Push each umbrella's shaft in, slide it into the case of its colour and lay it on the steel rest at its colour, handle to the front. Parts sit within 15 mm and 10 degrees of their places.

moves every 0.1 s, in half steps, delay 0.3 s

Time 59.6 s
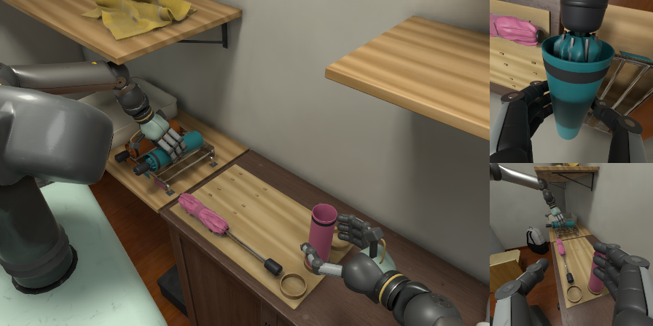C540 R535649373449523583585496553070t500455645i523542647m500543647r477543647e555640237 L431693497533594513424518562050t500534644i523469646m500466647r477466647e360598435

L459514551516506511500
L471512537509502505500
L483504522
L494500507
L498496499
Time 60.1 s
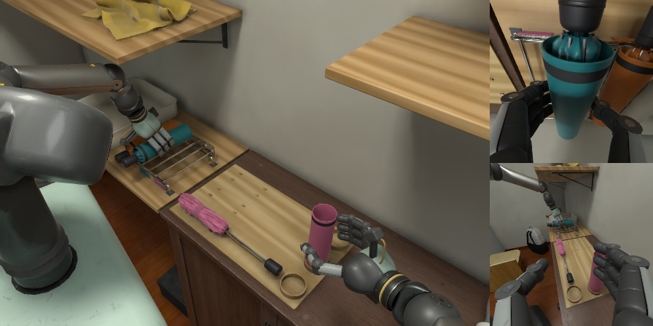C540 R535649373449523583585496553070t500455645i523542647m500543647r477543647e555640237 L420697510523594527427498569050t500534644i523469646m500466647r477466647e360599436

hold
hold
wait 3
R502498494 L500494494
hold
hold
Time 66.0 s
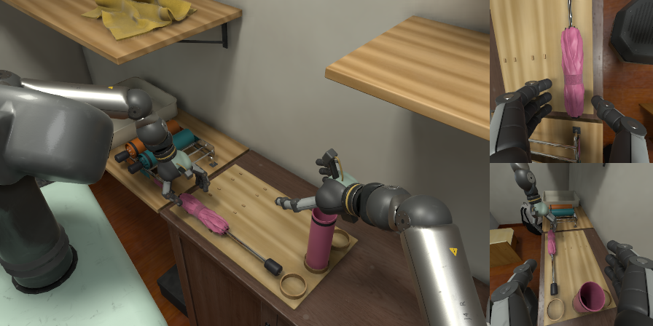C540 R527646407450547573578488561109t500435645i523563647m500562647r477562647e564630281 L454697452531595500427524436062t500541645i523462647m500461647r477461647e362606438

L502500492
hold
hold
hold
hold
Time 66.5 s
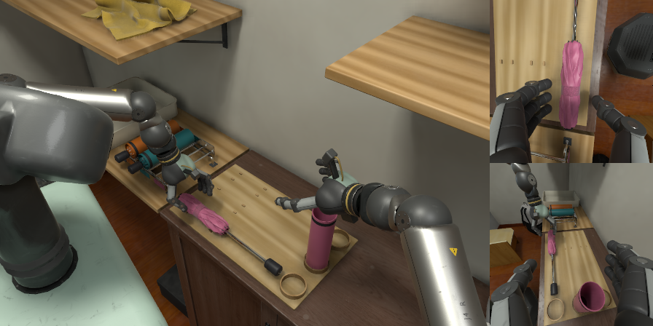C540 R527646407450547573578488561109t500435645i523563647m500562647r477562647e564630281 L457698449533594496433520429062t500541645i523462647m500461647r477461647e363609439

L507516498t500501500i500498500m500498500r500498500
L514536496t500502500
L518548495i500498500
L520552495
L518546497
L512536495
L505516495
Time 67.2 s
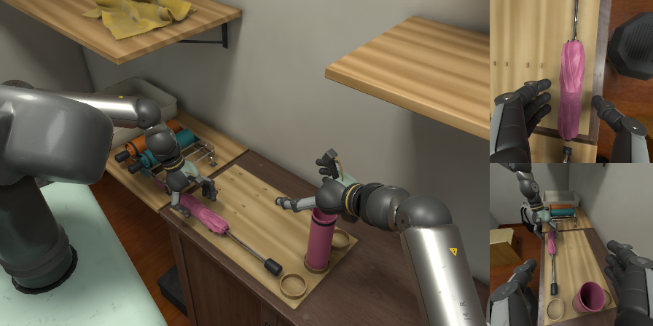C540 R527646407450547573578488561110t500435645i523563647m500562647r477562647e564630281 L460707449533594496433520429065t500542645i523460647m500459647r477460647e367617441

hold
hold
L501500498t500498500i500502500m500502500r500502500
Lt500494500i500505500m500505500r500505500
Lt500491500i500509500m500509500r500509500
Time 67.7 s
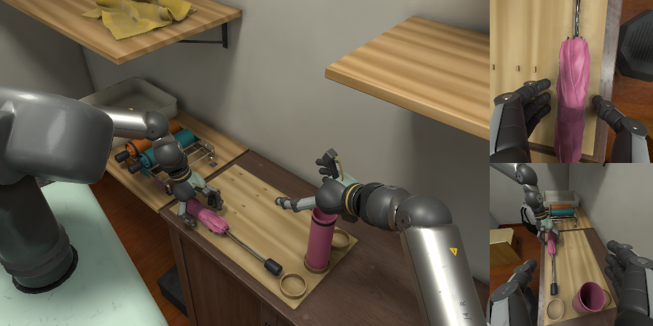C540 R527646407450547573578488561110t500435645i523563647m500562647r477562647e564630281 L462713448532594496433520429065t500543644i523460647m500459647r477460647e369621442

Lt500489500i500511500m500511500r500511500
Lt500488500i500511500m500511500r500511500
Lt500496500i500502500m500502500r500502500
Lt500486497i500506499m500506499r500506499
L499496498t500474491i500513496m500513496r500512496
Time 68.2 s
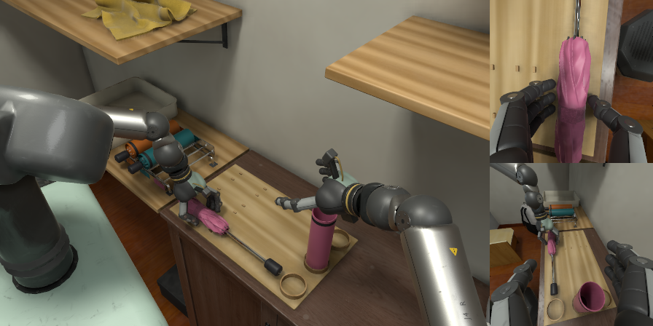C540 R527646407450547573578488561110t500435645i523563647m500562647r477562647e564630281 L462714448533594496433520429044t500532645i523470647m500470647r477471647e369622442

L501478498501500498500t500467487i500518495m500518495r500517495
L506456502499500496500t500469487i500518495m500518495r500517495
L520442516496504486500t500468486i500520494m500520494r500519495
L534438528491508474500t500469487r500518495
L542440535488508470500i500519495
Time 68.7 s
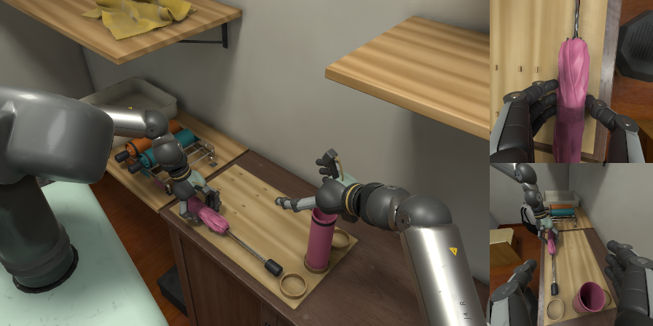C540 R527646407450547573578488561110t500435645i523563647m500562647r477562647e564630281 L463709449534594496433521429040t500529644i523472646m500471646r477472646e368619442

L546444536486508467500
L548446536487510465500
L546448536489510466500t500470488m500519495
L545450533488508468500
L541454530489508472500
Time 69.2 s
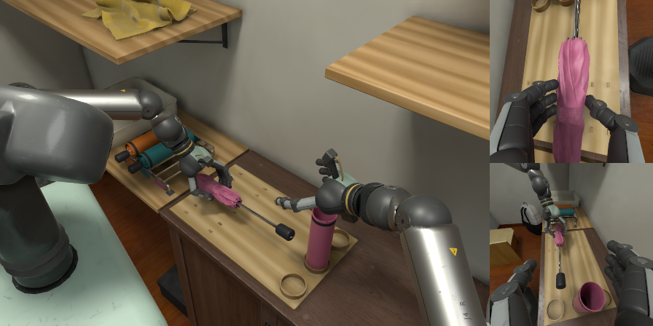C540 R527646407450547573578488561110t500435645i523563647m500562647r477562647e564630281 L475694458557580482435532431040t500529644i523472647m500471646r477472646e367616441

L533462524491506479500
L522472517494504484500i500518495r500517496
L511484505496502491500m500518495
Lt500471488
hold
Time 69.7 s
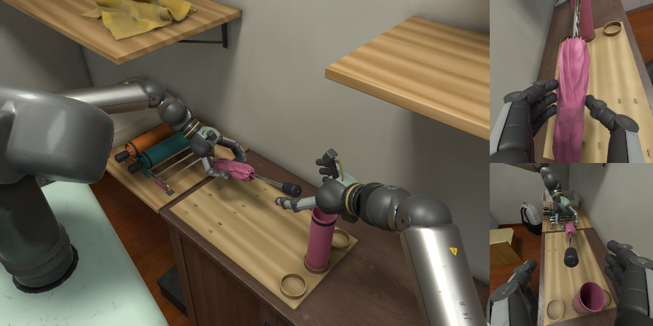C540 R527646407450547573578488561110t500435645i523563647m500562647r477562647e564630281 L485683466572563472438540432040t500529644i523472647m500471646r477472646e371621443

hold
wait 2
L499498498
L499498498
hold
hold
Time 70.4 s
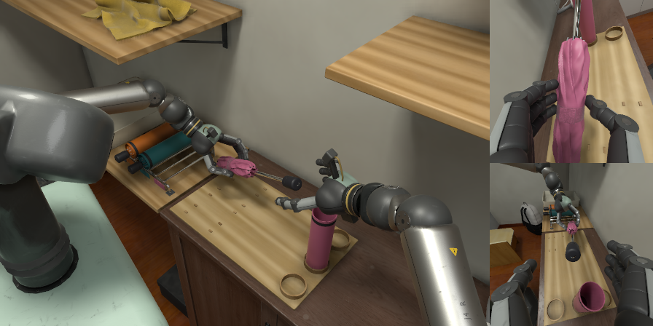C540 R527646407450547573578488561110t500435645i523563647m500562647r477562647e564630281 L486683466573562471439541432040t500529644i523472647m500471646r477472646e371622443

R498496493 L510486480
R495494488500502500500 L523474461
L535462443
R500496494 L540456432
L543454429
L542456433
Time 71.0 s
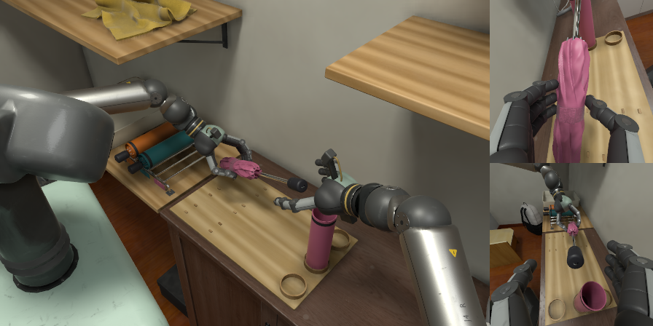C540 R526645406451547573579488560110t500435645i523563647m500562647r477562647e564630280 L491679460573562471439541432040t500529644i523472647m500471646r477472646e371621443

L534462447e519508507
L525470457
L521474462
L521476462
L531466450
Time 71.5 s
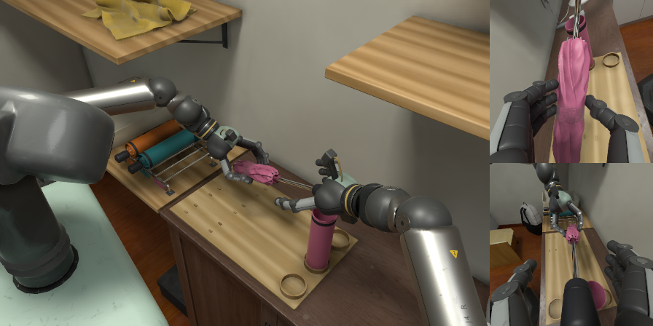C540 R527645406451547573579488560110t500435645i523563647m500562647r477562647e564630280 L501668444573562471439541432040t500529644i523472647m500471646r477472646e375623444

L537462442
L541458437
L544456431
L545454429
L542454433501500498500
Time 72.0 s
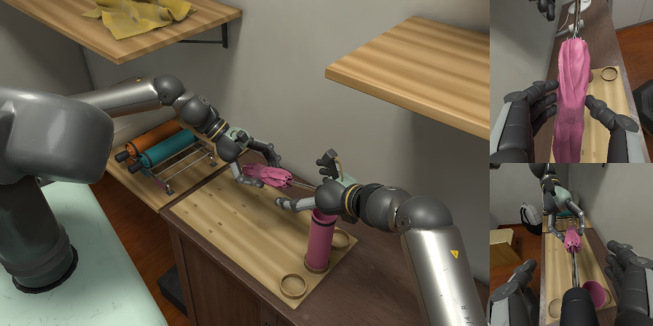C540 R527645405451547573579488560110t500435645i523563647m500562647r477562647e564630280 L508662434573562471439540432040t500529644i523472647m500471646r477472646e380626446

L535462443
L528470454501502498500
L520474464
L516480471
L510486480
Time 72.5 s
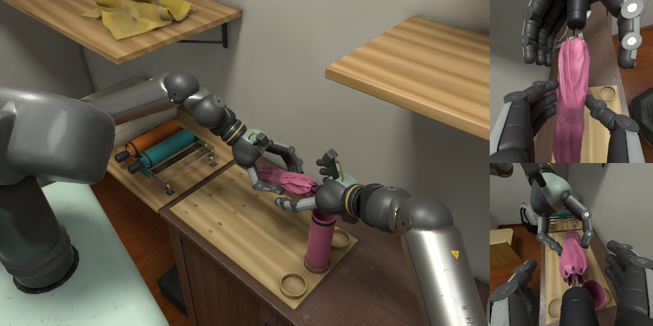C540 R527645405451547573579488560110t500435645i523563647m500562647r477562647e564630280 L519651417573562472439541432040t500529644i523472647m500471646r477473646e398632450

R494502498
R501496488
R512484472 L503490488
R530468452 L504490493493502496500
R549454435503500503500 L507488496486504492500
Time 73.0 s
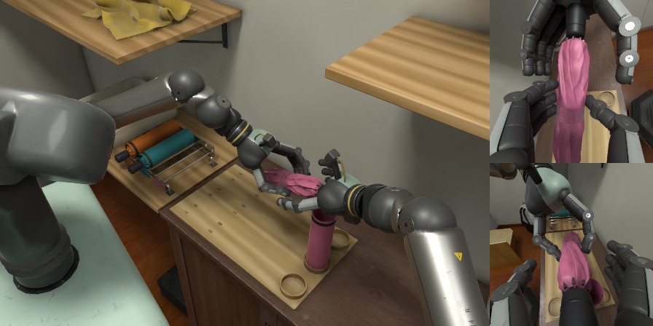C540 R528644404451547574579488560110t500435645i523563647m500562647r477562647e564630278 L521649414573562471439541432040t500529644i523472647m500471646r477473646e402632450

R561446438507502510500 L512484495479506488500
R568444451512506518500 L514480496473506486500
R568450471517508521500 L513480497469506483500
R560460488517506521500 L515480498468506483500
R543472495514506518500 L516480496468506483500
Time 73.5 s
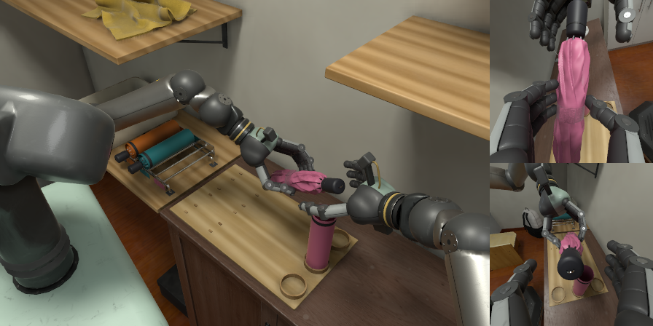C540 R542632390450540577581490558110t500435645i523563647m500562647r477562647e565627264 L524646412577550460440535428040t500529644i523472647m500471646r477472646e400636449

R527478499511504513500 L516480496468506483500e501528490
R513488497507502506500 L516482494468506483500
R505494497 L518484495468506483500
L521488493468506483500
L522490494468506483500
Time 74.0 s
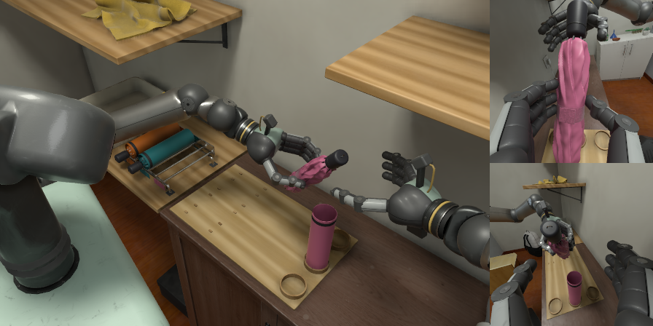C540 R553624389449523583584496553110t500435645i523563647m500562647r477562647e563631260 L529640412580522444440522423040t500529644i523472647m500471646r477472646e398644446

L523492492468506483500
L523496492468508483500
L523498492469506483500
L521498491473506486500
L515500492479504488500
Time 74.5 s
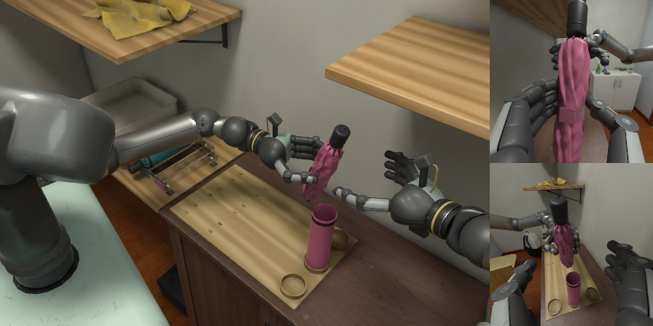C540 R553624388449523583585496553110t500435645i523563647m500562647r477562647e563631260 L535638411577490437437507422040t500529644i523472647m500471646r477472646e404657440

L507498496484502491500
L503498497
L501496496
L501496498
hold
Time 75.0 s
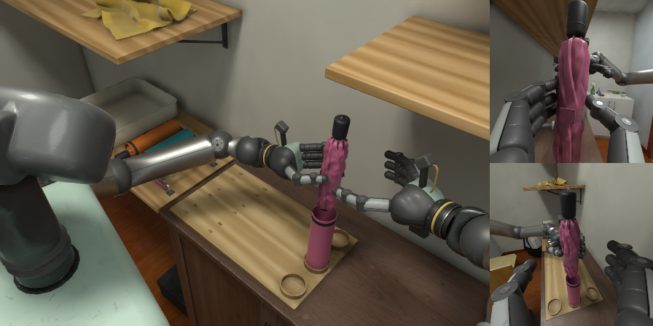C540 R553624388449523583585496553110t500435645i523563647m500562647r477562647e563631260 L539638410573472438435499424040t500529644i523472647m500471646r477472646e410666434

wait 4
R496496499 L496496499
hold
R496498499
hold
hold
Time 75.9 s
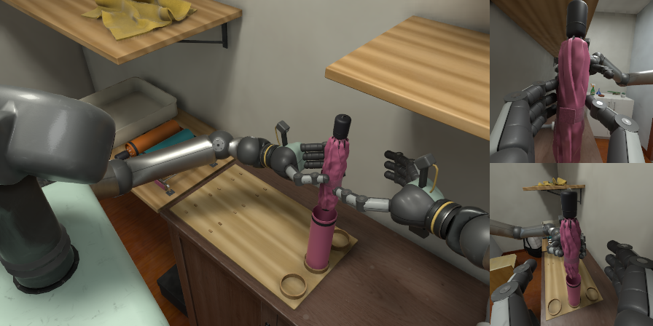C540 R553624389449523583585496553110t500435645i523563647m500562647r477562647e563631260 L539638410573472438435500424040t500529644i523472647m500471646r477472646e410666434

R490500512t500503500m500499500r500499500 L500508500t500473490i500516496m500516496r500515496
R483502524t500506500i500496500m500496500r500496500 L501520502t500477492i500513497m500513497r500513497
R476504533t500509500i500493500m500492500r500493500e503500528 L501530504t500480494i500512497m500512497r500511497
R476504533t500511500i500490500m500490500r500490500 L499536502t500482495i500510498m500511498r500510498
R476502533i500490500m500489500r500489500 L498542499t500484496m500510498r500509498
R476504533t500506500i500490500m500489500r500489500 L499544498t500485496i500509498m500509498
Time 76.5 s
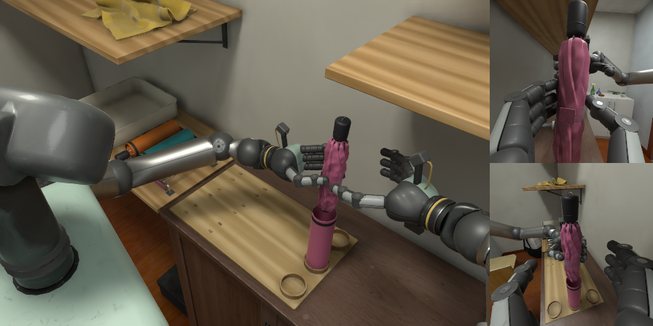C540 R551624391449523583584496553106t500437645i523562647m500561647r477561647e564632263 L540640410573472438435500424040t500529644i523472647m500471646r477472646e410666434

R476506535t500505500i500490500m500489500r500489500 L499546498i500508498r500508498
R476508533t500506500i500489500m500489500r500489500 L499542498t500486496
R479508529t500507500i500489500m500488500r500489500 L498538499m500508498e504498501
R483506524t500509500i500489500m500488500r500488500 L499530498r500507498e505496504
R488502513t500509500i500489500m500488500r500488500 L499516498e506500500
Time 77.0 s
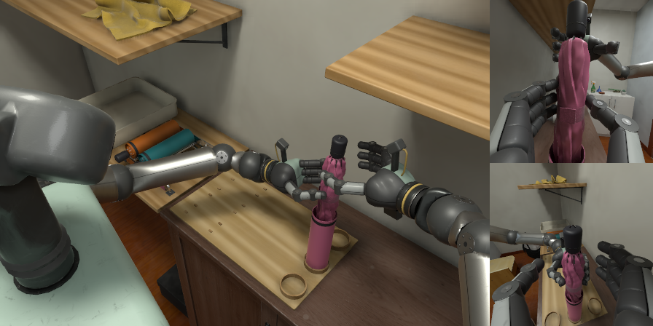C540 R545627403449523583584496553077t500449645i523546647m500544647r477544647e564633272 L540654411573472438435500424041t500530645i523471647m500471647r477472646e410669432

Rt500509500i500489500m500488500r500488500
Rt500509500i500488500m500488500r500488500 Lt500487497i500507499r500507499
Rt500510500i500488500m500488500r500488500
Rt500512500i500488500m500494500r500492500
Rt500512499i500493499m500500499r500499499
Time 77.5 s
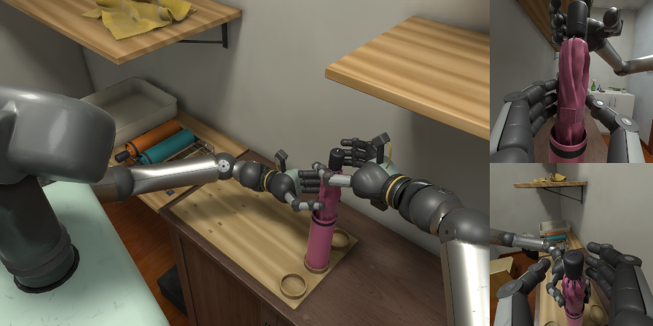C540 R542628407449523583585496553048t500460645i523530647m500526647r477527647e563634276 L540660411573472438435500424041t500530644i523472647m500471646r477472646e410669432

Rt500513499i500493499r500501499
R497498497t500513499i500498499 L499498498499500502500
Rt500501500m500498500r500498500 L499498498
Rt500501499i500497499m500496499r500495499
Rt500503498i500493498m500494499r500493498 Lt500490498i500505499m500505499r500505499
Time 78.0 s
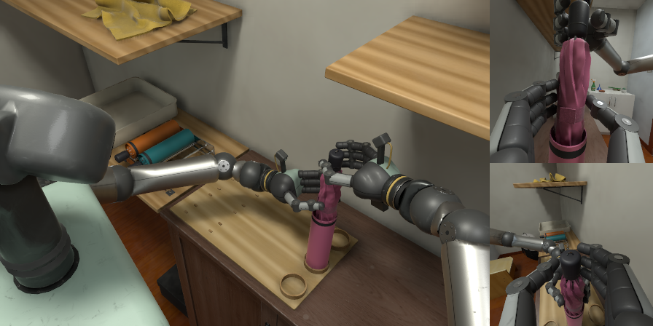C540 R542628407449523583585496553028t500475645i523518647m500521646r477521647e563634276 L540660411573472438435500424041t500530645i523472647m500471646r477472647e410669432

R499500498t500506497i500494498 Lt500497500i500502500m500502500r500502500
Rt500507497m500495498r500494498 L500500500t500501500i500499500m500499500r500499500
R497502497m500495499 L500502500
R497502497t500507498r500494499 L499502498i500498500m500499500r500499500
R499500498t500508497i500496499m500495499r500493498 Lt500500499m500499500r500499500
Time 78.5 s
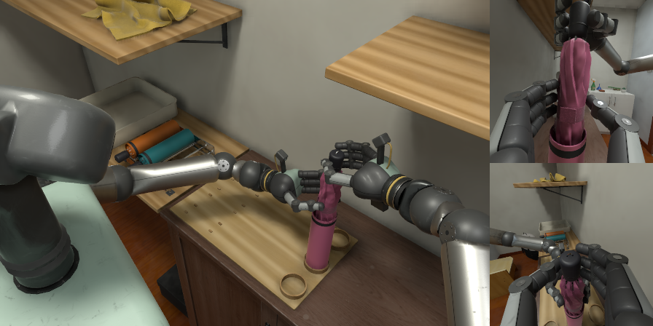C540 R542628407449523583585496553023t500478644i523516646m500518646r477519646e563634276 L540660411573473438435500424043t500531645i523472647m500471647r477471647e410669432

R499502498t500510497i500495498m500494498r500492498 L499500496t500502500i500496500m500497500r500497500
R499518498i500495499 L499502498t500507500i500492500m500493500r500493500
R499536498 L499504498502500501500t500511500i500490500m500490500r500490500
R499550498 L499512498505500505500t500515500i500489500m500489500r500489500
R499558498t500506498i500498499m500496499r500495499 L498524499511500511500t500509500m500492500r500492500
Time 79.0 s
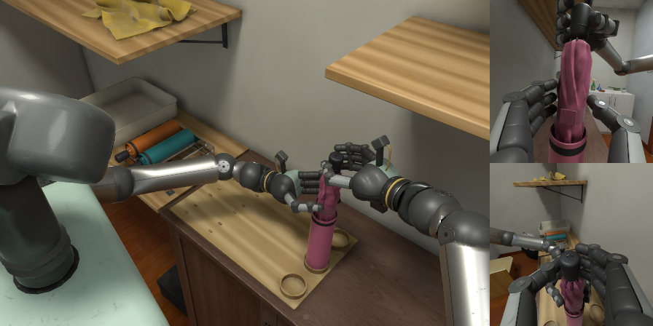C540 R542630407449523583585495553022t500478644i523515646m500518646r477519646e563634276 L540661411574473438435499424047t500534645i523469647m500469647r477469647e410669432

R499562496 L496536499518502518500t500504500r500495500
R499562496e493522494 L496546501520502524500
R499558498i500497499e493520496 L496552501523500527500
R499554498e492520500 L496554501525500528500
R497542497e493516502 L496554501525500528500
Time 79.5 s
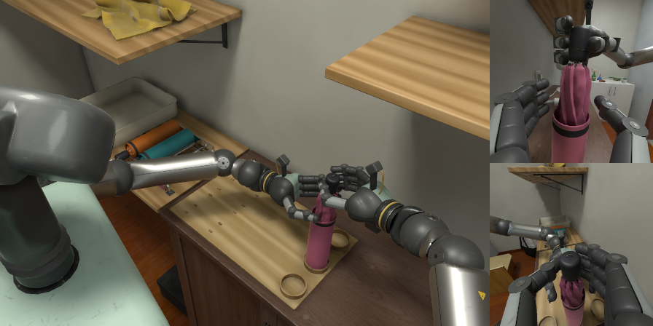C540 R542646407449523583585496553022t500478644i523514646m500518646r477518647e561641274 L540668411575487435435500424071t500546645i523457647m500457647r477457647e409666434

R497530497e495512503 L498554501525500528500
R499520498e497508503 L498550499524502525500
R499514498e497506503 L498546499523502523500
R499508498e499504504 L498534499517500519500
R499502498e499502504 L499520498513500514500
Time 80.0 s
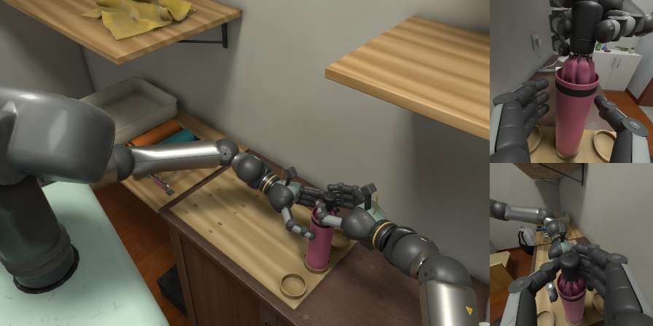C540 R542659407449523583585496553022t500478644i523514646m500518646r477518647e559646273 L539685412573524436434500425072t500546645i523457647m500457647r477456647e411657441

R499500498e499500504 L497510497
Re499500504 L499504498
hold
hold
R499496498
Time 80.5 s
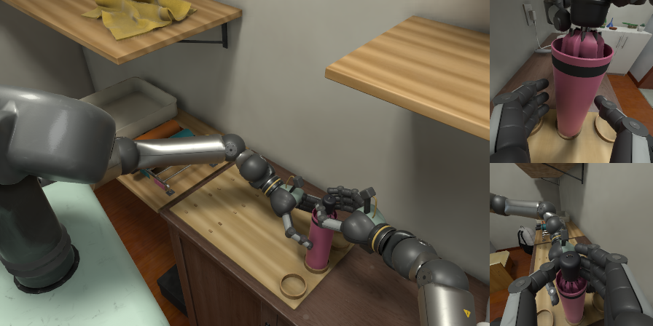C540 R542660407449523583585496553022t500478644i523514646m500518646r477518647e559647273 L539692412570537439434500425072t500546645i523457647m500457647r477456647e414654442

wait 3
Rt500503500i500499500m500498500r500497500 L500498494t500496500i500503500m500503500r500503500
Rt500499500i500499500m500499500r500499500 L501498490t500493500i500507500m500507500r500507500
Ri500501500m500501500r500501500 L500498485t500490500i500510500m500510500r500510500
L499498487t500488500i500511500m500511500r500511500
Rt500499500i500502500m500502500r500502500 L500498492t500496500i500502500m500502500r500502500
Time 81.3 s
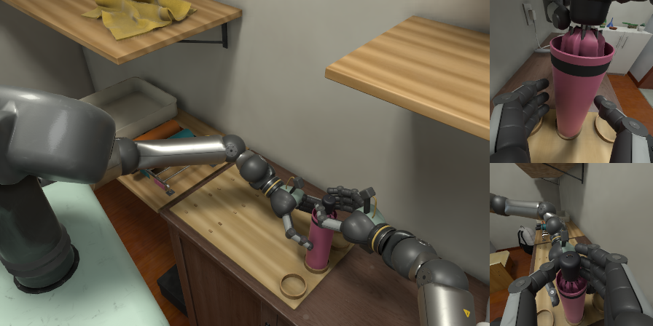C540 R542660407449523583585496553023t500477644i523515646m500518646r477518647e559647273 L539692411570537439434500425069t500545645i523458647m500458647r477458647e414654442

R499498496i500502500r500502500 Lt500486498i500506499m500506499r500506499
R506490485t500495500i500506500m500505500r500505500 Lt500473492i500512497m500513497r500513497
R514480473t500491500i500513500m500510500r500510499 Lt500466488i500517496m500519496r500519496
R522470460t500487500i500516500m500513500r500513499 Lt500469489
R529466450t500486501i500516500m500514500r500513500 L499494498t500467488i500520495m500522495r500522495
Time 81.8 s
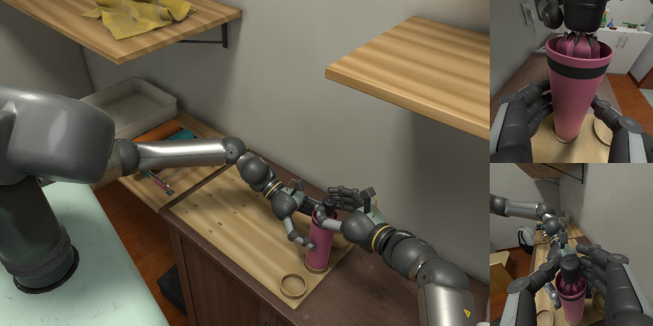C540 R543659406449523583585496553028t500475644i523517646m500521646r477521647e559647272 L540692410570537439434500425052t500535645i523467647m500465647r477465647e414655441

R529462448t500486501i500514500m500513500r500513500 L499476498t500469489i500519495
R526464451t500488500i500512500m500511500r500511500 L499454498m500521495r500521495
R519472462t500493500 L496430499502500499500t500470490i500518496m500520496
R514480473t500497500 L488420505505502497500i500517496r500520496
R506488485t500501500 L471432521514504494500
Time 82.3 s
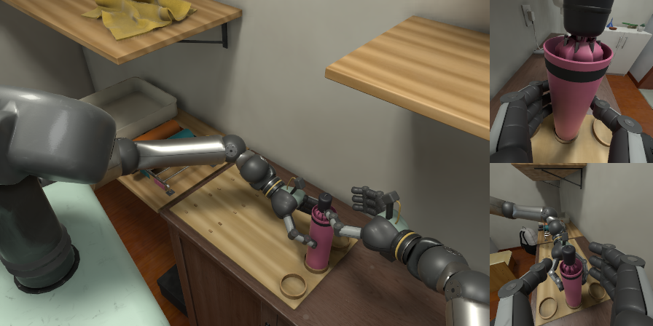C540 R550651394449523583585496553064t500457645i523539646m500539647r477539646e560642261 L540687409570537439434500425051t500534644i523468646m500465647r477465647e414654442

R502494494t500501500 L455458535522504488500
L446484545527506485500
L439504547530508483500
L439510547530506481500t500471491m500519496e438468505
Re502494501 L439512545532506484500e439466504
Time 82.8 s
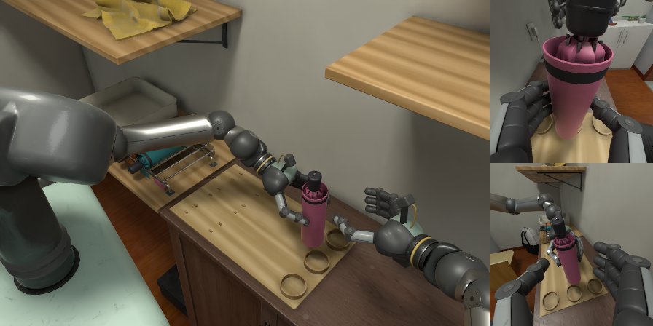C540 R552648390449523583585496553070t500455645i523543646m500543646r477543646e561640259 L531674417571541443432517428051t500534644i523468646m500465647r477465647e405645446

L442510544532508484500e442468498
L444510544530508483500e447470496
L441512546530506483500e444468493
L441512546530506483500e446464491
L441510546532506484500
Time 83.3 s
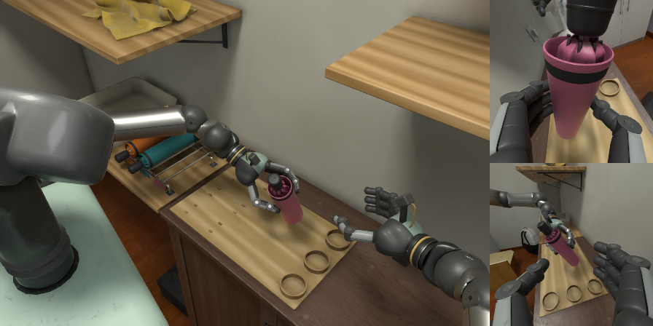C540 R552648391449523583585495553070t500455645i523543646m500543646r477543646e561639258 L515677430575545451433548443051t500534645i523468646m500466647r477466647e387636446

L442510544532506484500i500516497r500519496
L442512544531508486500
L439512545530508488500
L439512547531508492500
L439510547533510495500
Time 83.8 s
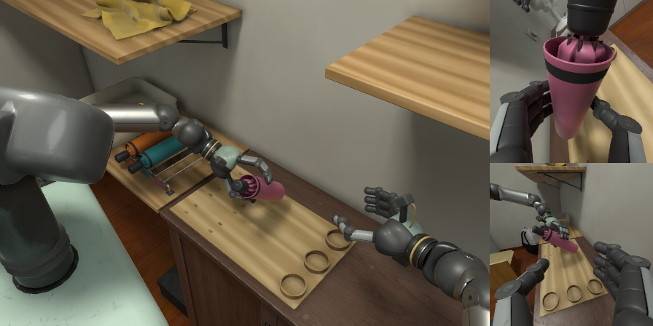C540 R552648391449523583585496553070t500455645i523543646m500543646r477543646e561640258 L499681443579547460440572465051t500534645i523468646m500466647r477466647e373625443

L442508544534512499500
L442508542534512505500
L445506541533512509500
L450504538532512513500
L453504535529512516500
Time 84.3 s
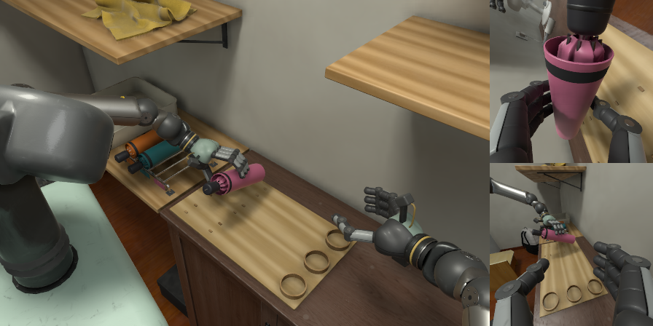C540 R552648391449523583585496553070t500455645i523543646m500543646r477543646e561640258 L483685457576556468440580495051t500535645i523468646m500466647r477466647e365614440

L453504533529512516500
L454504531528512518500
L456504531529510521500t500471491i500515497m500518496r500518496
L456502531529510521500
L456502529528512518500
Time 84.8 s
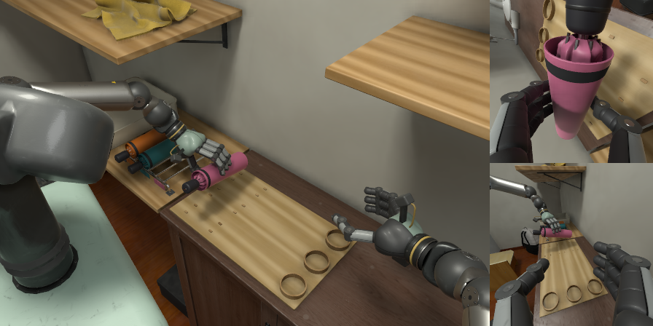C540 R552648391449523583585496553070t500455645i523543646m500543646r477543646e561640259 L469688467564574478430567524051t500535645i523468647m500466647r477466647e364610439

L456504529528512518500
L458504530528510520500
L457504527528510520500
L457504527528512518500
L456504529528512518500
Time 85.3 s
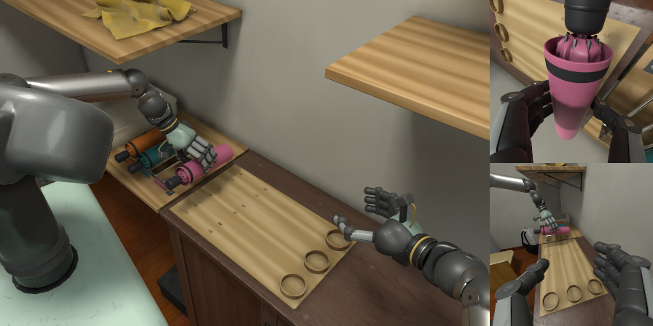C540 R552648391449523583585496553070t500455645i523543646m500543646r477543646e561640258 L458690476549587493424547545051t500535645i523468647m500466647r477466647e363609439

L456504529528510518500
L456504529530510519500
L456506529528510518500
L454510537524510517500
L455514543521508514500
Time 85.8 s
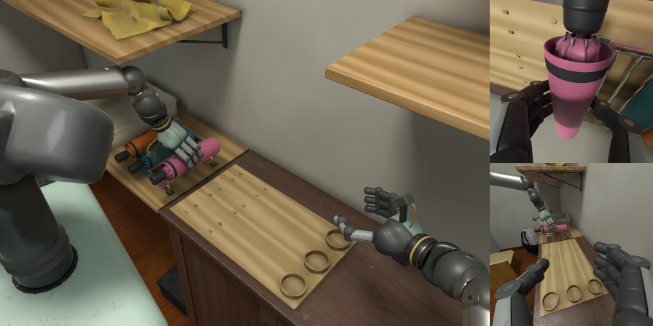C540 R552648391449523583585496553070t500455645i523543646m500543646r477543646e561639258 L445693487531594515424515563051t500535645i523468647m500466647r477466647e361605437

L464512538512504508500
L475508528505502504500
L486504515
L495500505
hold
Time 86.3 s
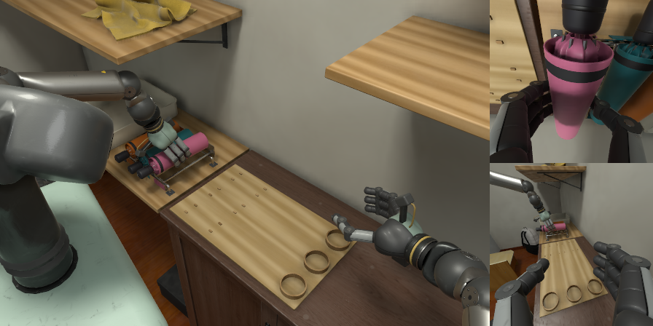C540 R552648391449523583585496553070t500455645i523543646m500543646r477543646e561639259 L435697498523593528428497569051t500534645i523468647m500466647r477466647e361603437

hold
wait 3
R501498496 L500494494
R502498494
hold
hold
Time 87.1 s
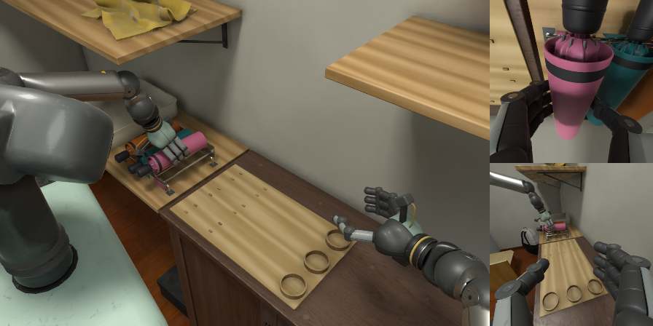C540 R552648391449523583585496553070t500455645i523543646m500543646r477543646e561639258 L434697499522593528428497569051t500534645i523468647m500466647r477466647e361604437

L501496498
L501498498
L506508502502498499500
L511518505503498497500
L511522505
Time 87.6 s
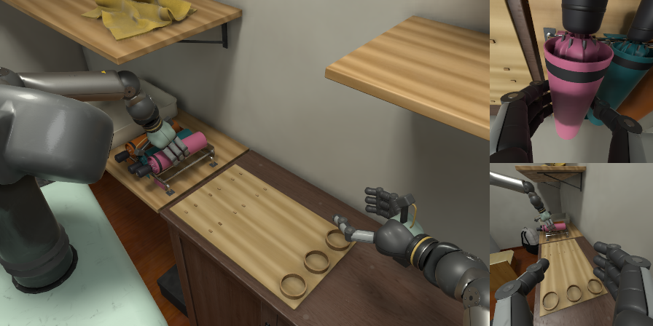C540 R552648391449523583585496553070t500455645i523543646m500543646r477543646e561639258 L434697498522593528428497569051t500534645i523468647m500466647r477466647e361604437

L507522504503500497500
L504520501
L501516498
L499508496
hold
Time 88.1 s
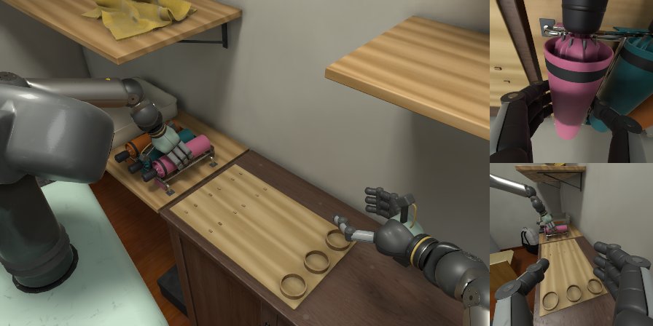C540 R552648391449523583585496553070t500455645i523543646m500543646r477543646e561639258 L437704500524592530427497568051t500534645i523468647m500466647r477466647e363608438

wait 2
Lt500485497i500508499m500509499r500509499
L501494498t500499500i500501500m500501500r500501500
Lt500501500i500499500m500499500r500499500
L499494498
Lt500500499i500499500m500499500r500499500
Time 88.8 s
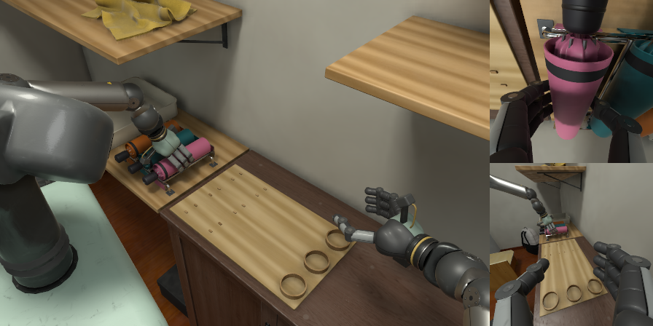C540 R552648391449523583585496553070t500455645i523543646m500543646r477543646e561639258 L437705500524592530427497568053t500536645i523467647m500465647r477465647e363609439

L499494496i500499500m500499500r500499500
L499492496t500503500i500496500m500496500r500496500
L497488495t500503500m500497500r500497500
L489476487505500495500
L478464475511500489500e469436470
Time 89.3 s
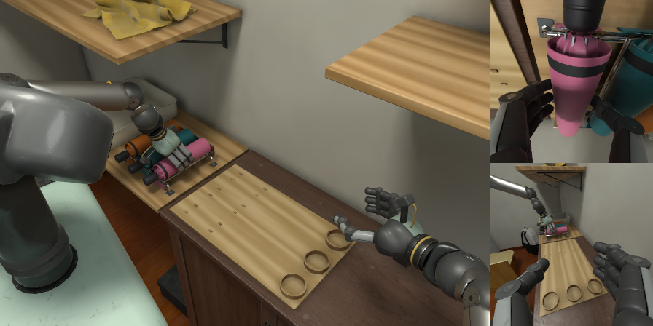C540 R552648390449523583585496553070t500455645i523543646m500543646r477543646e561639258 L437705500525592530427497568057t500538644i523465647m500464647r477464647e363608439

L467450462517500484500i500499500
L468440452519500483500
L485438436514500485500
L507440423509500490500
L523446419
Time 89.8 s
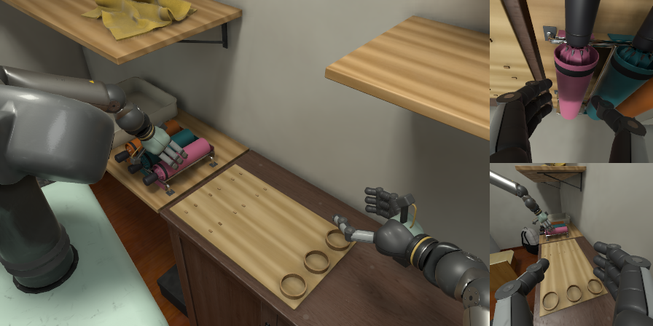C540 R552648390449523583585496553070t500455645i523543646m500543646r477543646e561640258 L431694493534585541427497568062t500541645i523462647m500461647r477461647e355590429

L527452425
L523464442
L514474458
L506486479
L503494490
